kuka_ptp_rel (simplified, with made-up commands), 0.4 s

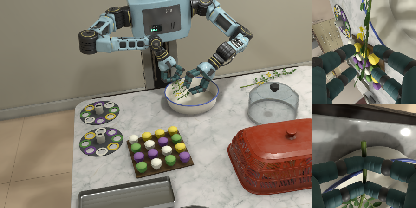R joints 90 38 -98 126 73 -62 -7, 386 1 816, 20 37 -91, -19 92 33, 0, tips 19 -6 109, 19 6 109, -19 6 109, -19 -6 109. L joints 57 32 -50 85 94 -60 -57, 582 20 891, 22 -81 -54, 13 58 -81, 22, tips 19 19 131, 19 -19 131, -19 -19 131, -19 19 131. Torso joints 570. Base. Camera 1951 -304 1786, -82 10 -57, 18 98 -9

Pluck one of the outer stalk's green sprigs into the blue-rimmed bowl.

R: PTP_REL {A1 0.01, A2 0.02, A3 0.02, A4 -0.02, A5 0.05, A6 0.00, A7 -0.04}
R: GRIP(0.3)
L: PTP_REL {A1 -0.05, A2 -1.32, A3 -0.41, A4 -1.20, A5 -0.46, A6 0.42, A7 -0.36}
L: GRIP(21.9)
